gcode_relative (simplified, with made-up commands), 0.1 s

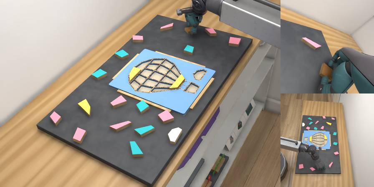R 771 -376 33, -1 0 -100, 55 -84 0, 15, tips 17 24 104, 17 72 105, 7 36 87, -9 31 78, -18 32 70. Base. Camera 404 806 830, 35 -65 -68, -91 -40 -8

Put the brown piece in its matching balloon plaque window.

G91 G1 X-0.6 Y-0.1 Z-0.3 A0.0 B0.0 C0.0 S15.3
